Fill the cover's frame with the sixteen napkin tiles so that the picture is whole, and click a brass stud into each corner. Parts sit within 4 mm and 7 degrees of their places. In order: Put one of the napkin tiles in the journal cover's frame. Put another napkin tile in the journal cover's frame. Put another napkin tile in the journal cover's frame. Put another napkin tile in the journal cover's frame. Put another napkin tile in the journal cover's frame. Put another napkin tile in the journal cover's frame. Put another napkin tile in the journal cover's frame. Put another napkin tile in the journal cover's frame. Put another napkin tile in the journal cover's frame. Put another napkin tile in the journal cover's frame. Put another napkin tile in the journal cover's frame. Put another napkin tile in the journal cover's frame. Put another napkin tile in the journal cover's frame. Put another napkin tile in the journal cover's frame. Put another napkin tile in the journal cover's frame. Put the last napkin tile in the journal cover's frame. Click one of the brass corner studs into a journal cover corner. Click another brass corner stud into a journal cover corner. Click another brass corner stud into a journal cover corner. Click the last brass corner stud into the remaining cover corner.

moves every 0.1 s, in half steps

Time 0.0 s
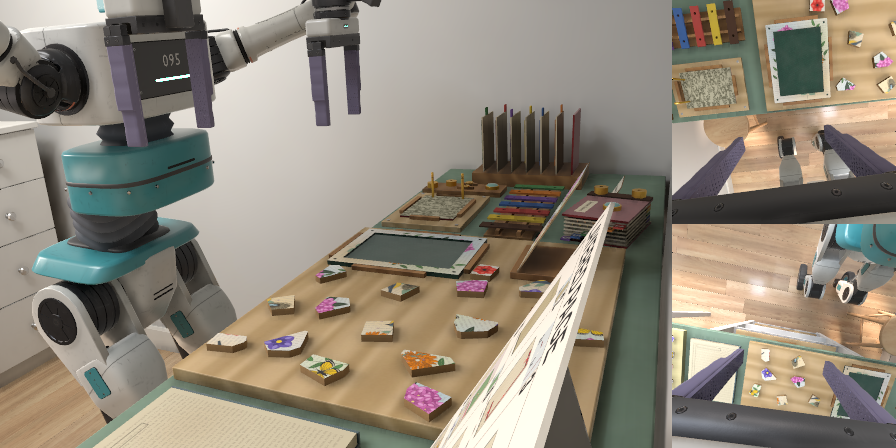C517 R443530455500600500542500591128e369458445 L498540540500600500458500409128e500488614

hold
L503500511
L506500529
L509500553
L512500577
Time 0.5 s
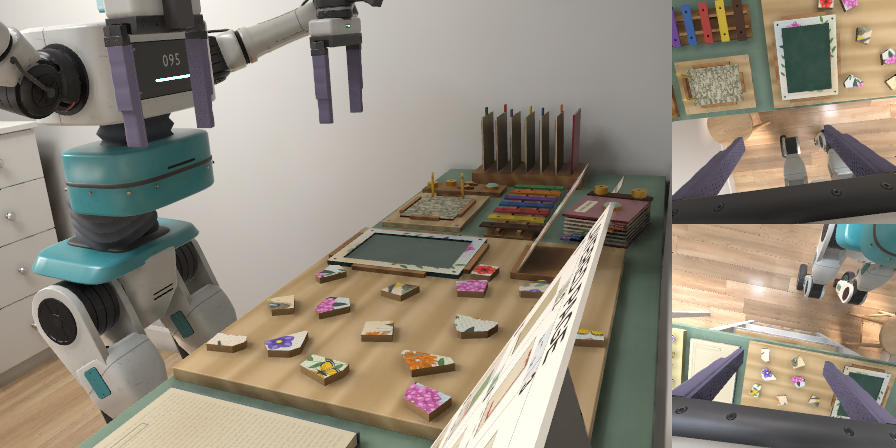C517 R443530455500600500542500591128e369458445 L500540549500600500458500409128e500489620

L515500588
L516500591
L516500591e475516582
L516500591e470514579
L516500593e465514575
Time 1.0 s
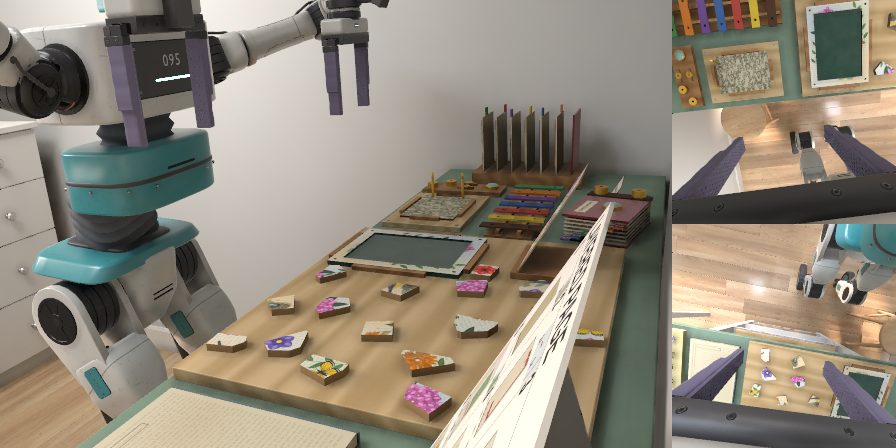C517 R443530455500600500542500591128e369458445 L504540575500600499458499409128e494494644

L516500593
L514500584
L513500573
L510500555
L508500536
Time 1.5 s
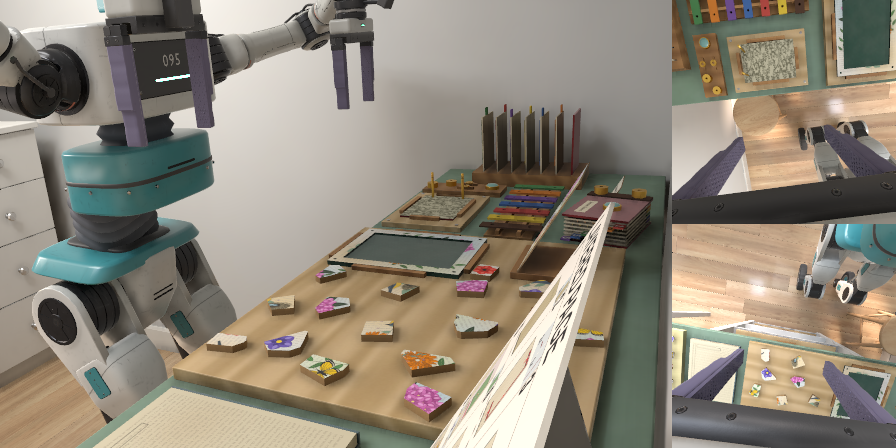C517 R443530455500600500542500591128e369458445 L508540594500600499458499409128e484500660

L505500518
L500500506
hold
hold
hold
B502500495
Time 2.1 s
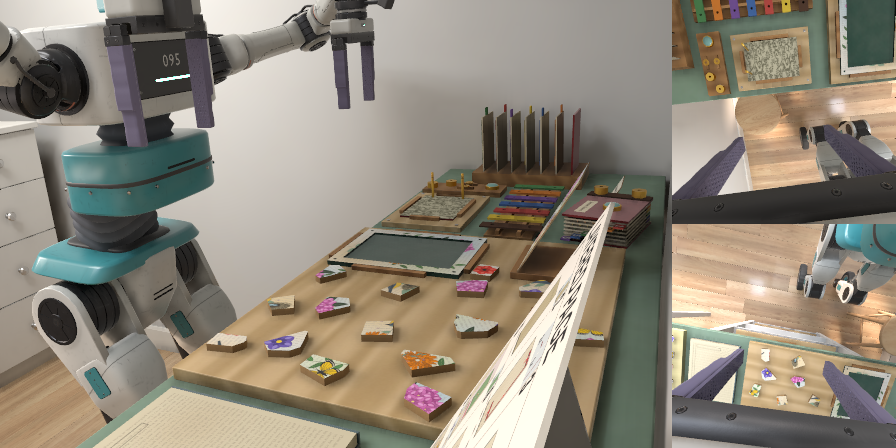C517 R443530455500600500542500591128e369458445 L508540596500600500458500409128e483500661

B509500483
B517500467
R501502496 L504500495 B524499452
B529498441
B533498435
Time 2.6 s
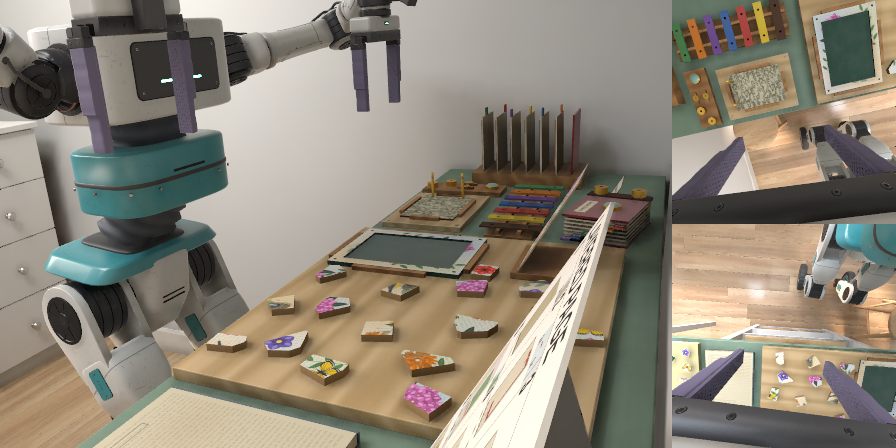C517 R436530444500600500555500584128e361459444 L521540574500600500445500416128e506500642

L501500498 B533498435
B531498439
B526499446
B520499458
L499500504 B513499473
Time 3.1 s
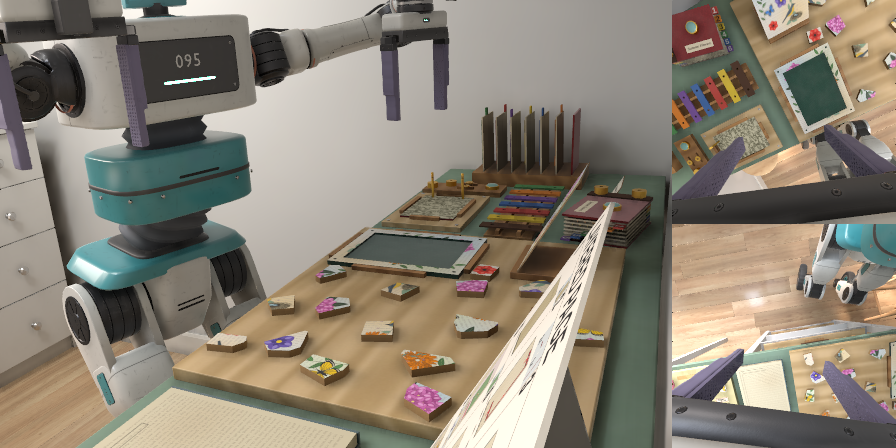C517 R423530428500600500572500570128e350459445 L534540536500600500428500430128e535500606

hold
R501500502 L499500504 B500500506
B499500519
B500500531
R502500499 L502500501 B500500542
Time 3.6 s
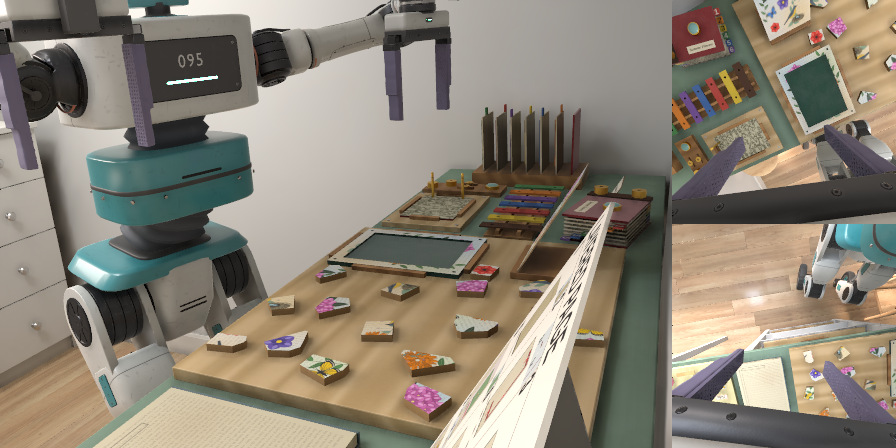C517 R428530427500600500569500572128e355458442 L535540540500600500431500428128e533500610

B501500551
B501500560
R502500501 B500500567
L499500502 B500500571
B500500573
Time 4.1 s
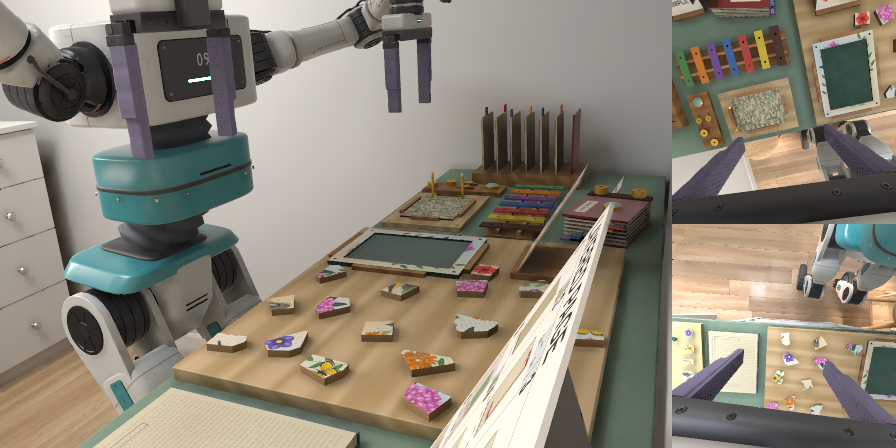C517 R456530435500600500550500586128e381458432 L533540569500600500450500413128e514500637

B500500573
B500500571
L500500500 B500500567
B500500561
B500500553
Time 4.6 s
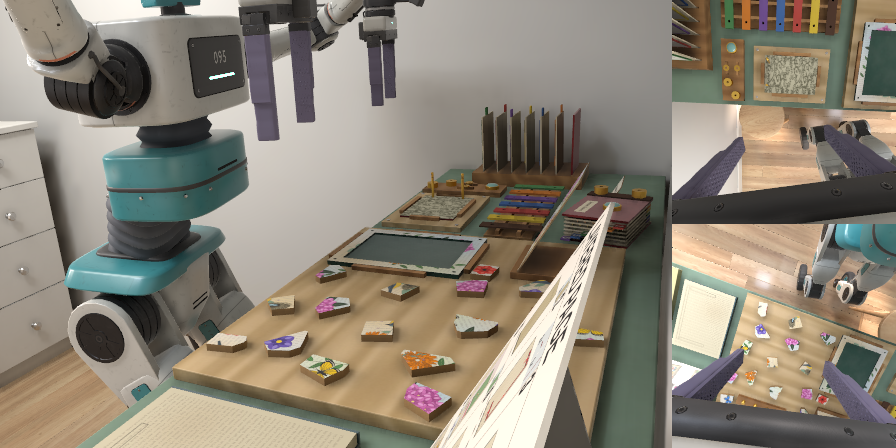C517 R484530451500600500525500597128e412458428 L522540601500600500475500403128e486500661

B500500543
L501500498 B500500532
R499500498 B500500520
L501500498
L501500498
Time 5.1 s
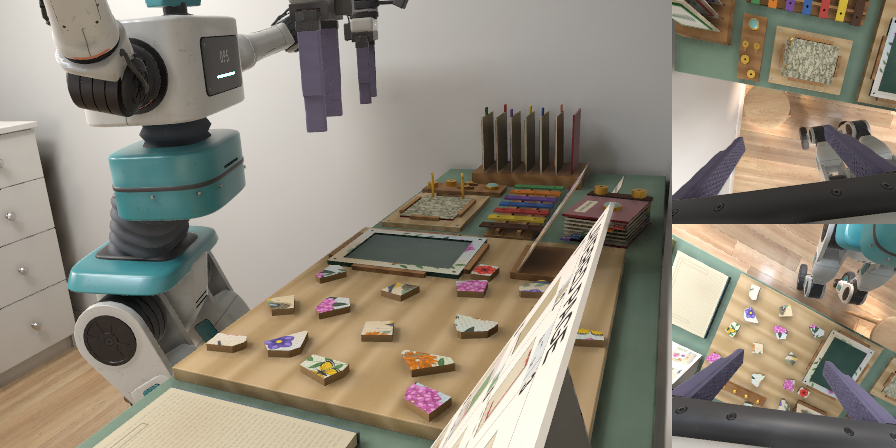C517 R493530459500600500515500599128e425458428 L515540612500600500485500401128e473500668

hold
hold
hold
hold
R499500498
R499500491500502500500
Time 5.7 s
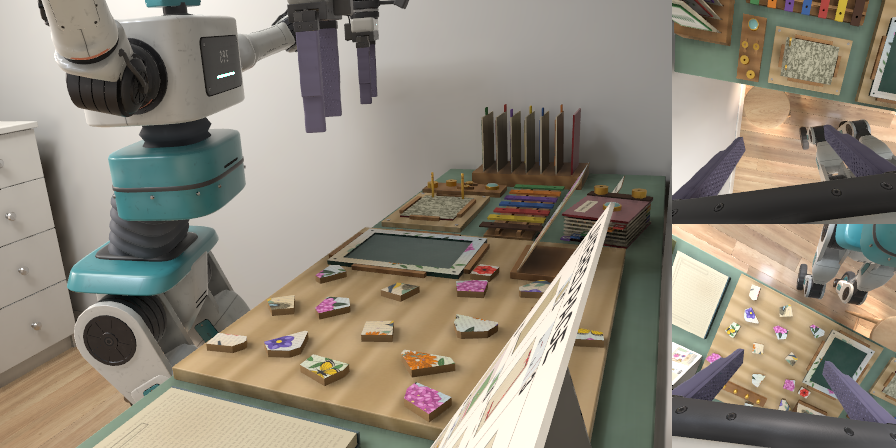C517 R493530458500600500515500599128e424458428 L516540612500600500485500401128e473500668

R495500484498504499500
R491500476499506498500e479502494
R488502469499510498500e473504494
R486502462499512498500e469508491
R482504457501512498500e464512487
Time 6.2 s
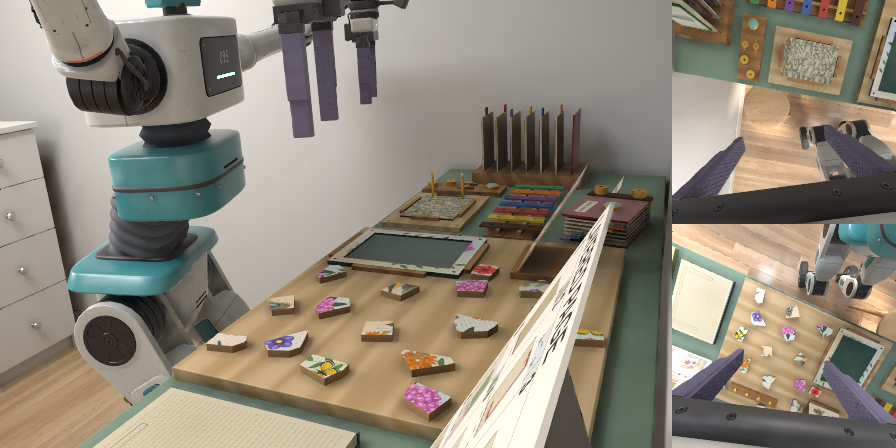C517 R490530451502600499523501597128e418460426 L515541612500600500485500401128e473501668

R477506453501512496500e458514485
R473510452501514496500e457520485
R470516453501516498500e457524483
R468522455502514499500e455528482
R467526458505514497500e453534482
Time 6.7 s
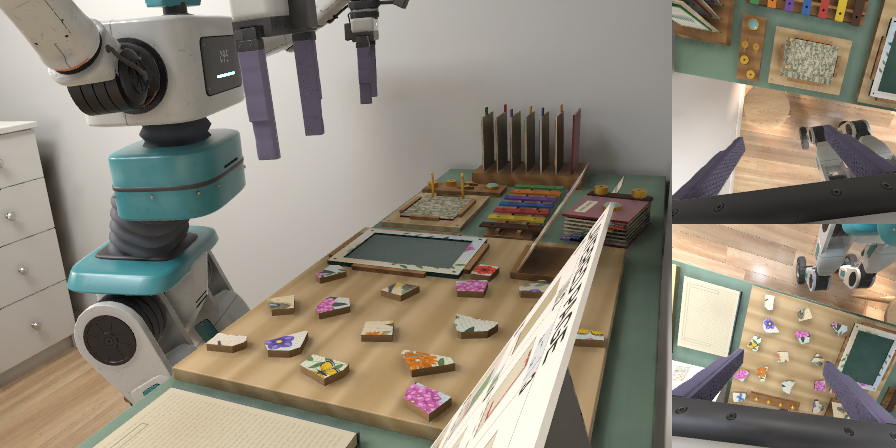C517 R483534438505600501535497594128e406467421 L516540612500600500485500401128e473500668

R465532464505514497500
R467538471506510500500
R470544481508508500500
R474548490510506501500e470554481
R477552499510504501500e477562478
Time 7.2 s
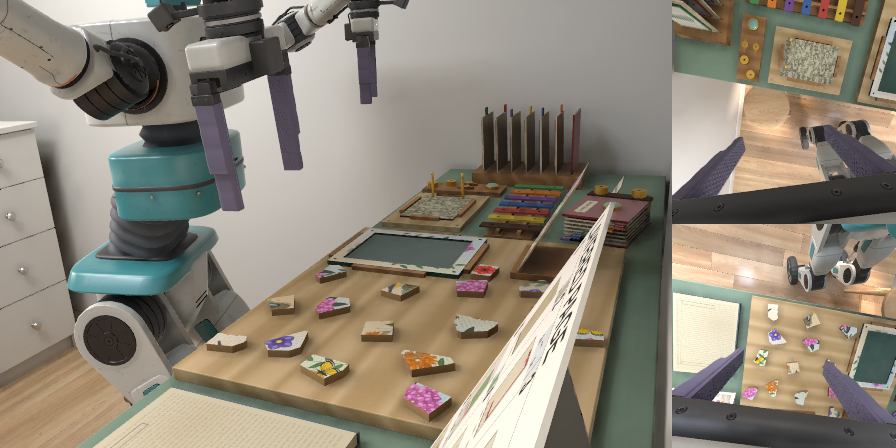C517 R474545431507599509544489589128e394481415 L515540612500600500485500401128e473500668

R483554509510500501500e486562479
R488554519510496501500e494564479
R493554529510492501500e504564480
R499552537508490500500e512562483
R502548542506486502500e520558483
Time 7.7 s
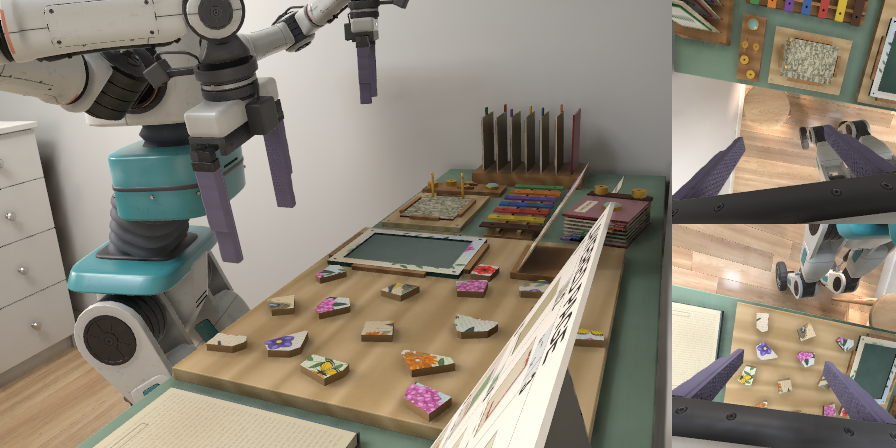C517 R471560437507598519540480589128e393498410 L515540612500600500485500401128e473500668

R504544547506484502500e532554485
R508538548504482501500e534546485
R508534548500480500500e537536488
R508530548498478499500e541528489
R507526544496478499500e542522494
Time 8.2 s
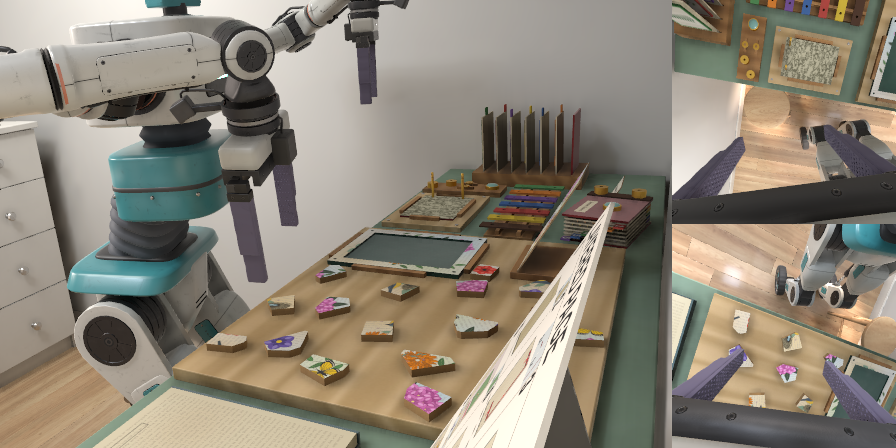C517 R473571451502598522523478595128e403510406 L515540612500600500485500401128e473501668

R507520540496478499500e544518494
R506516535494478498500e543514496
R506514529492478498500e545512497
R503512524490480499500
R503510518490482499500
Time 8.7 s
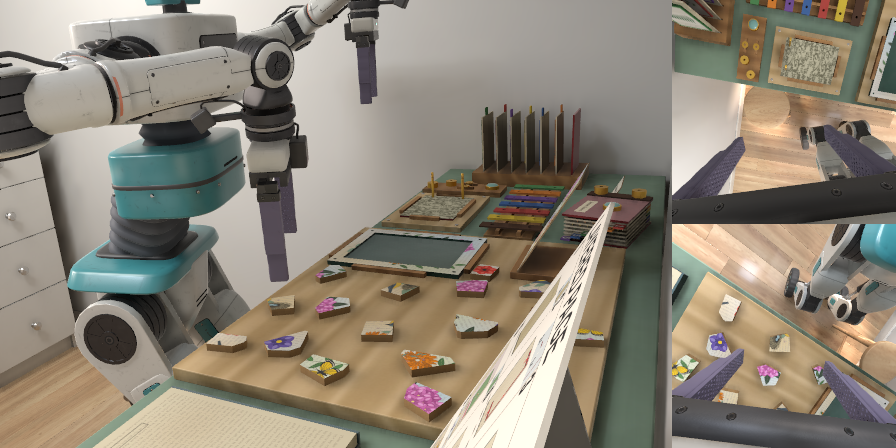C517 R475575460499599515502485599128e415514405 L516540612500600500485500401128e473500668

R502508513490484497500e534500500
R501506509489486497500e527460502 Le498502499
R503504505490486499500e523460501
R499504502490486499500
R500502500490490499500e520480504
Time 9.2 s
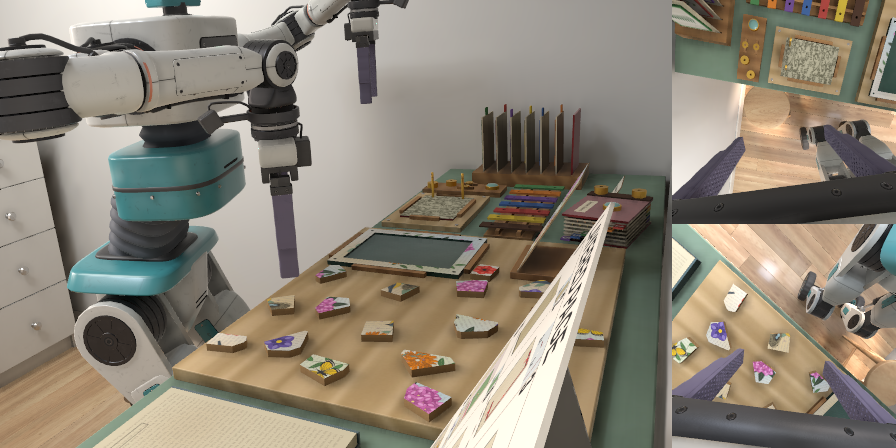C517 R476577462500600505488495599128e423510406 L516540612500600500485500401128e473500668

R500502500492494500500
R500500500494496498500
R498502499498496499500
hold
R501500498500500500500
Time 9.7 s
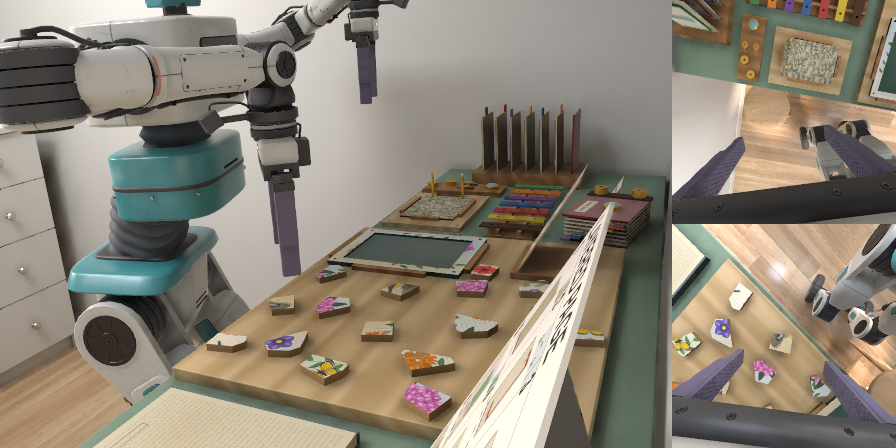C517 R475578462500600500484500599128e425508406 L516540612500600500485500401128e473500668

hold
hold
R497532495500500500460
R495564490498500499460e492512498
R493558489498500499460e496508501
R494536494500498500500
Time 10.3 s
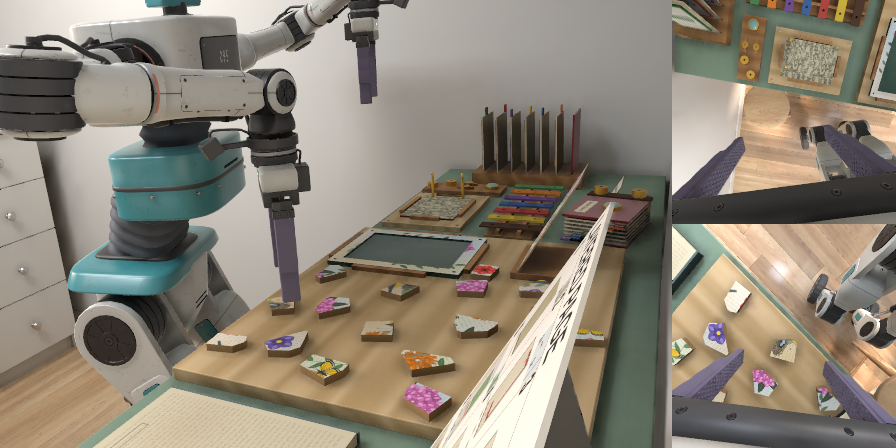C517 R474587460500600499484501599128e424510406 L516540612500600500485500401128e473500668

R497522497
R499516498500500500460
R501508498500502500469
R500502500
hold
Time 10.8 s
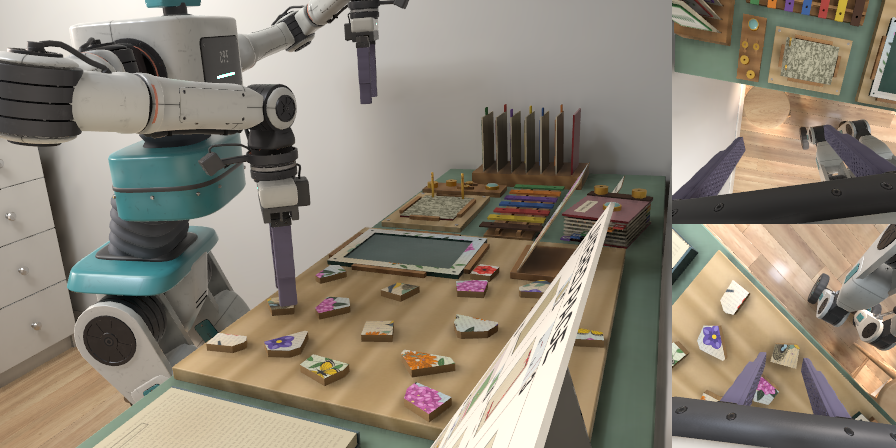C517 R474591460500600500484500599057e424511406 L516540612500600500485500401128e473500668

hold
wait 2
R500510500500498500500
R500518500
R500516500
R500512500
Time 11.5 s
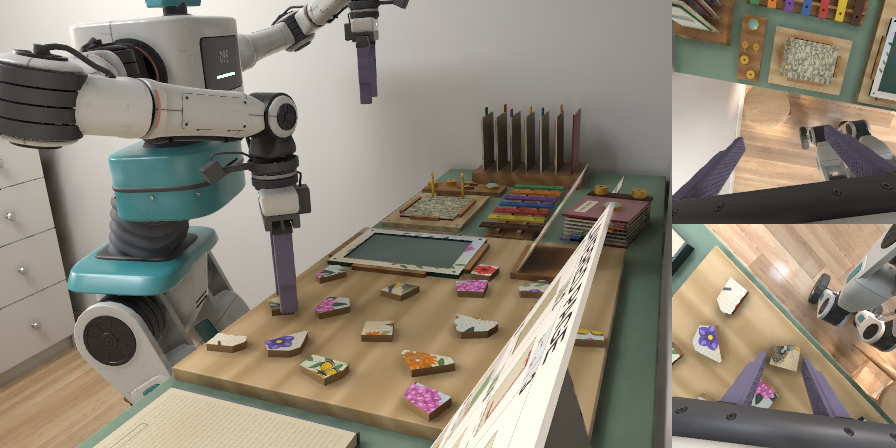C517 R474594460500600500483500598057e424512406 L516540612500600500485500401128e473500668

R500508500
R500504500500500500460
R500500500500500500460
R500500500500500500460
hold
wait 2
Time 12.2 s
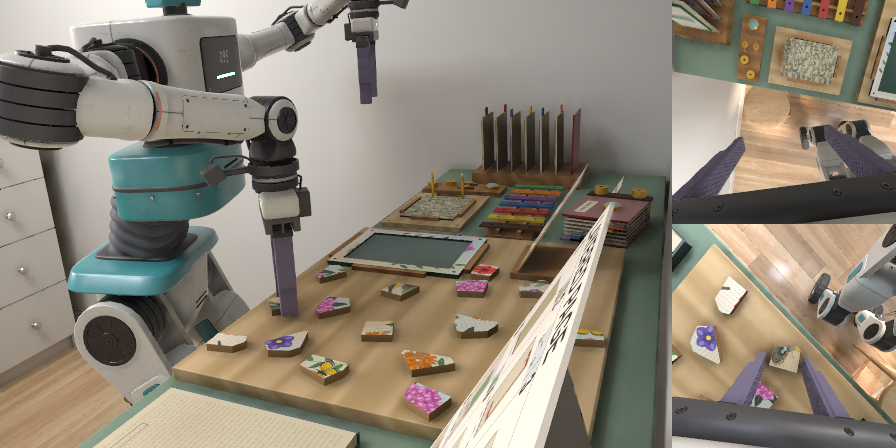C517 R474595460500600500483500599049e425512406 L516540612500600500485500401128e473500668

R500500500500500500460
R500500500500500500490
R500498500500500500490
R500488500500500500490
R499476502501502498500
R507468512500516500500
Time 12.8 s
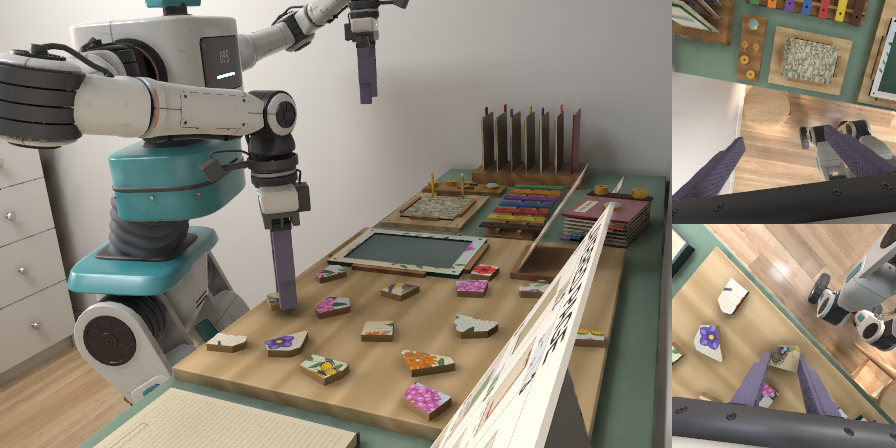C517 R474592460500600500483500599044e424511406 L516540612500600500485500401128e473500668

R515464526500534500500
R527474542500556500500
R533486556500574500500e582482521
R538494562500582500500e591480530
R540498562502584501500e582486531
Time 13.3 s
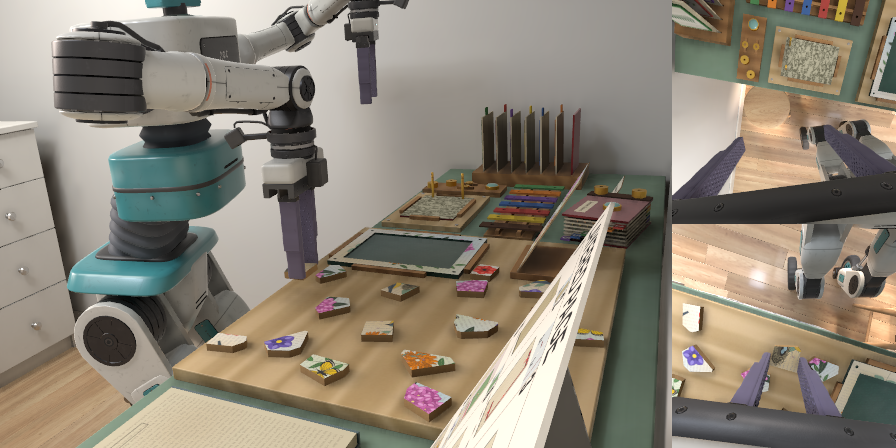C517 R482586472500600499539501592044e442507410 L516540612500600500485500401128e473500668

R538502562502584499500e578492538
R538502562501584498500
R538500562500584500500
R537500564502584501500
R538500562501582498500e560498550
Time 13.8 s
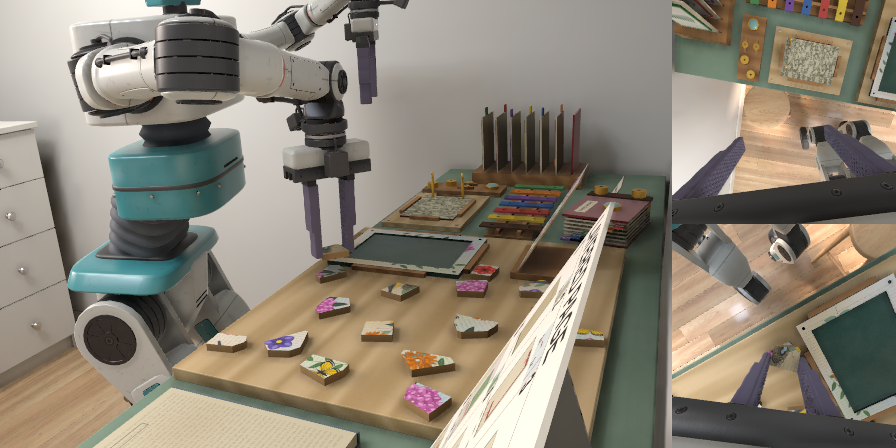C517 R493587490499600499594501535044e463506423 L516540612500600500485500401128e473500668

R536500559501582498500e554496550
R534498554501574498500e543494544
R528500546501562498500
R519508533501544498500
R513516521502528499500
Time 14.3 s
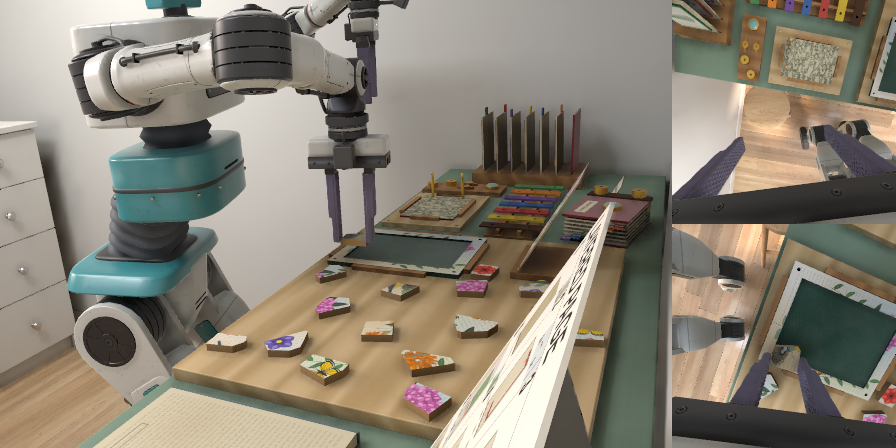C517 R501587503500600499596500473044e475505435 L516540612500600500485500401128e473500668

R506520508502514501500
R502516501500504500500
R500508500
hold
hold
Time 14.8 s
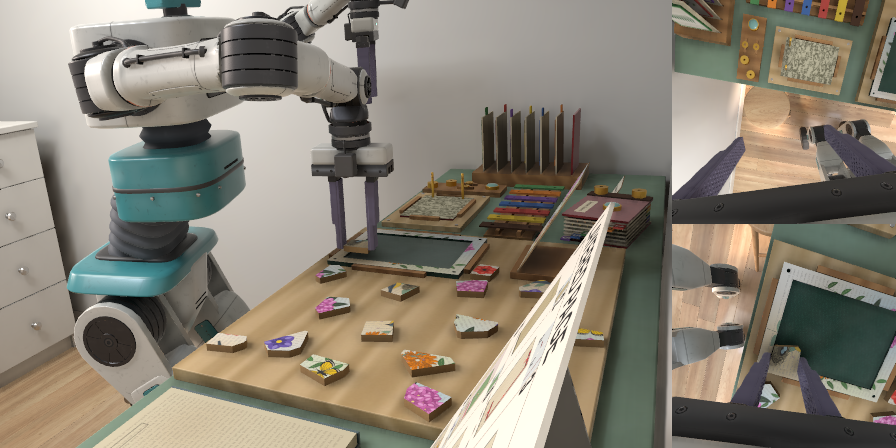C517 R502590504500600500594500467044e476507436 L515540612500600500485500401128e473500668

R498504499
R498506499
R498508499
R500510500
R501510498
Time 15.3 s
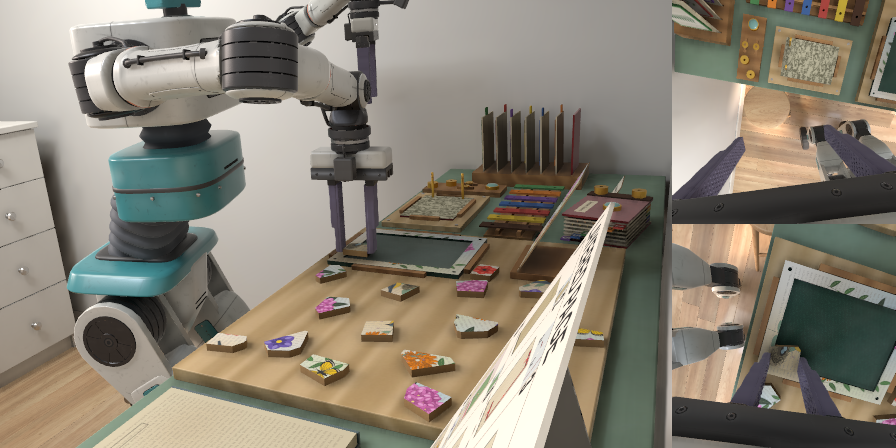C517 R501592504500600500595500467044e476508436 L515540612500600500485500401128e473500668

R501510498
R500508500
R500504500
R498502499
hold
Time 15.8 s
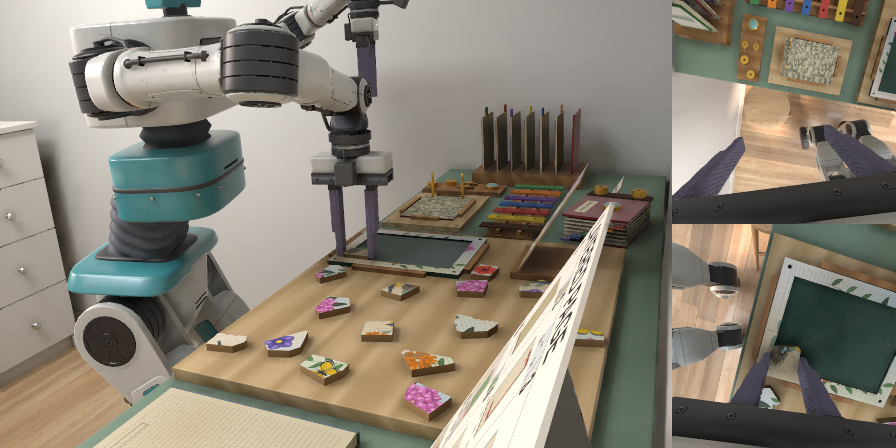C517 R501594504500600500595500467044e476509436 L516540612500600500485500401128e473500668

hold
R498500499500498500510
R498500499500498500506
hold
hold
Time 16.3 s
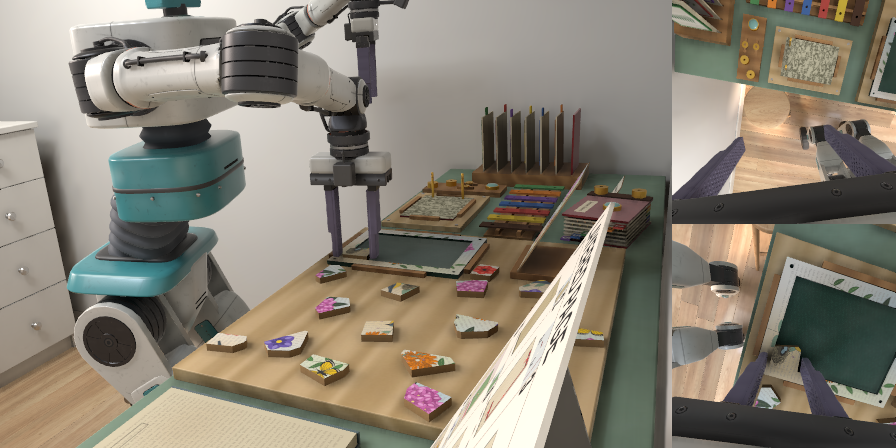C517 R501594504500600500595500468054e476509435 L515540612500600500485500401128e473500668

hold
hold
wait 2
R500490500
R502478499500504500500
R515468492500518500500
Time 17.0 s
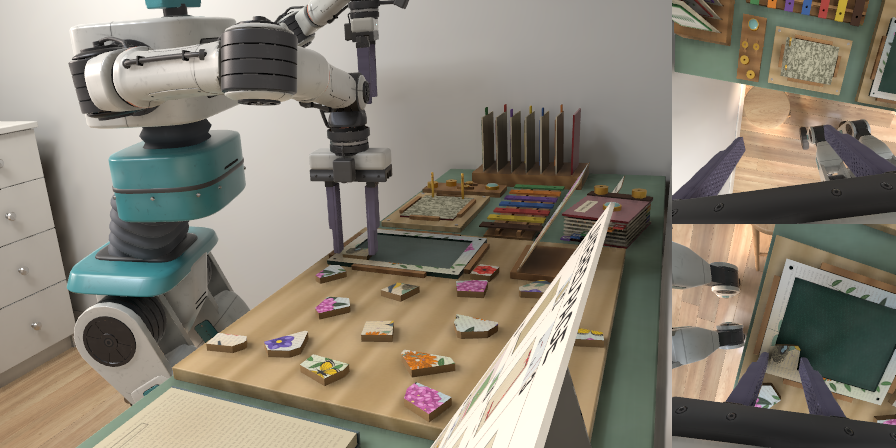C517 R501592504500600500594500467050e476508435 L516540612500600500485500401128e473500668

R532466483500534500500
R554478473500556500500
R572492463500576500500
R579498459500584500500e505498506
R582500458500584500500e506494508
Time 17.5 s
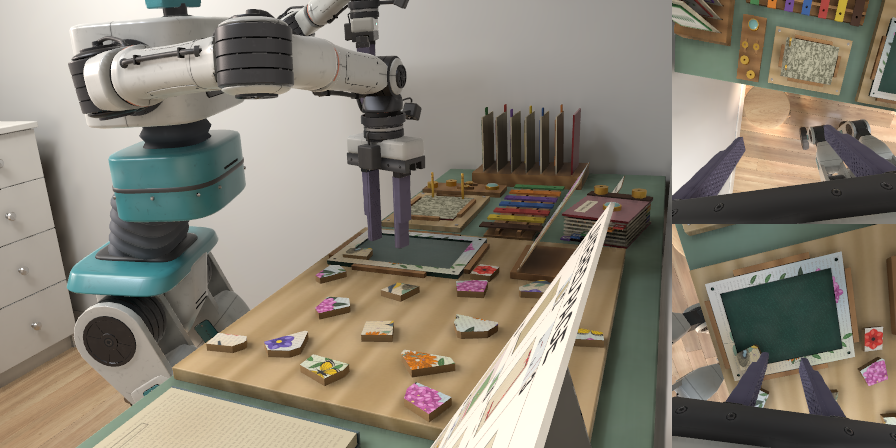C517 R517587496499600500560501420050e475506434 L516540612500600500485500401128e473500668

R579500459500584500500
R579500459498584499500
R581500460499584498500
R579500459499582498500
R570500463498574499500
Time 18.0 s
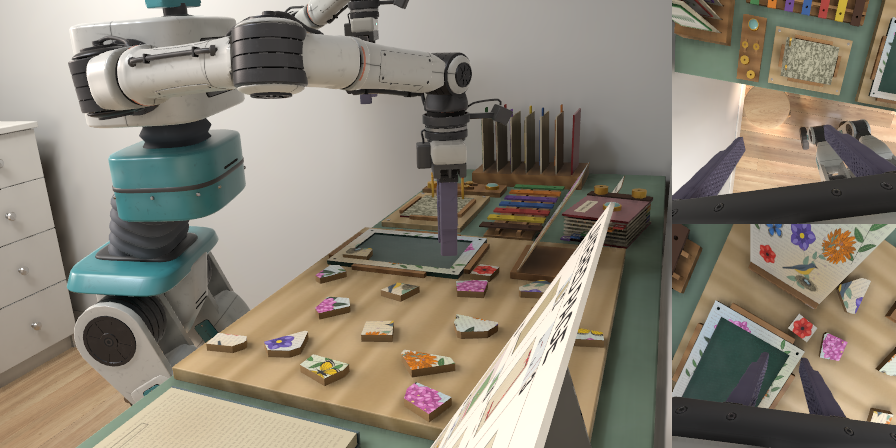C517 R539587484499600501483501401050e479507440 L515540612500600500485500401128e473500668

R559502470498564499500
R542512477499544498500
R526522485499526498500
R512522493499512498500
R504516499
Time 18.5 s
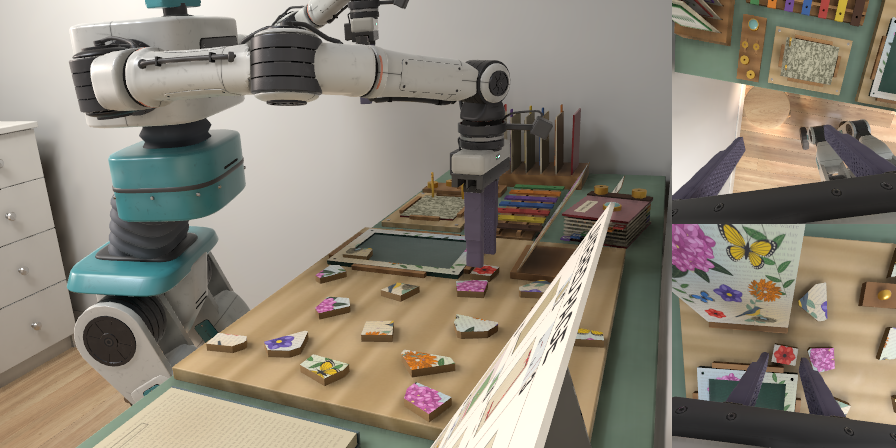C517 R549590478500600500448500415050e483510446 L516540612500600500485500401128e473500668

R500508500
R500504500500500500500
hold
hold
R498506501
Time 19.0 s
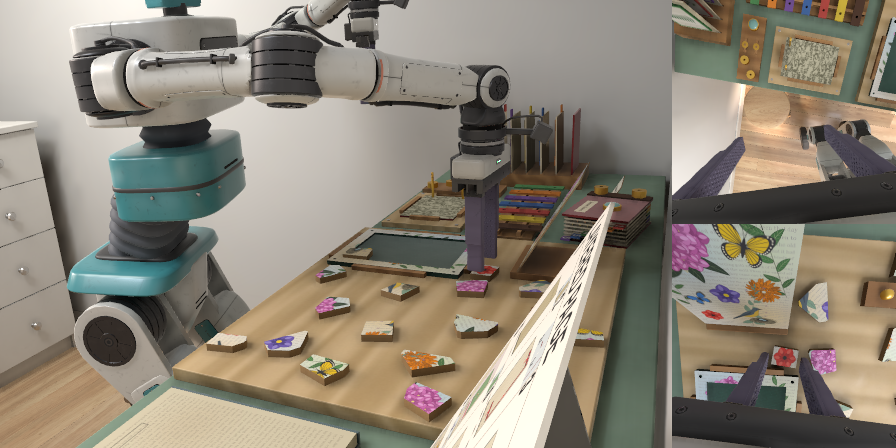C517 R549591478500600500447500415050e483511446 L516540612500600500485500401128e473500668

R498514499
R501516498
R500514500
hold
R500502500500500500460
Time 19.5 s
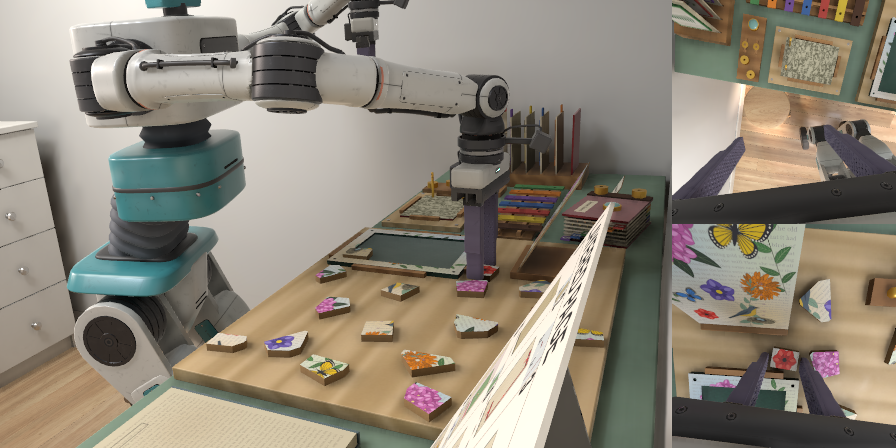C517 R549595478500600500448500415050e483513446 L516540612500600500485500401128e473500668

R500500500500500500460
R500500500500500500460
R500500500500500500460
R500498500500500500490
R500488500500500500490
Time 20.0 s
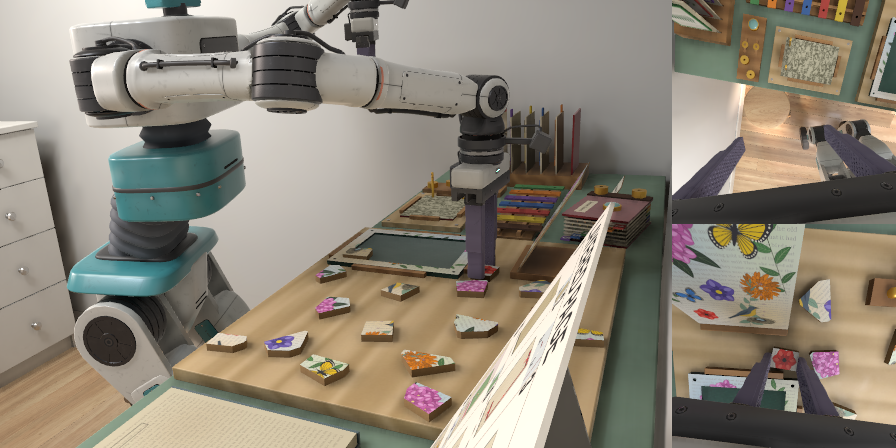C517 R549595478500600500448500415041e483513446 L516540612500600500485500401128e473500668

R499476504500496500490
R489468515500484500500
R476464532500468500500
R460474555500448500500
R446488574500430500500
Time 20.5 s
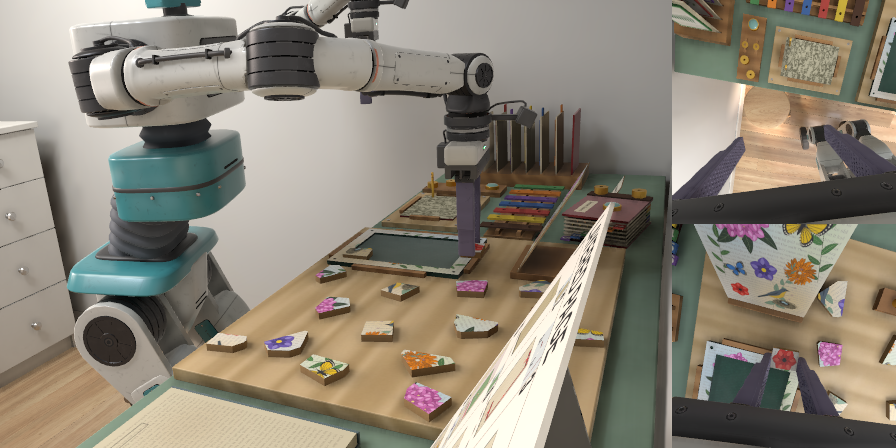C517 R546587484501600500464500407041e482508444 L516540612500600500485500401128e473500668

R440496580499420502500
R440498580501420502500e508490515
R440500582501420502500
R440500582502420501500
R441500583502422501500
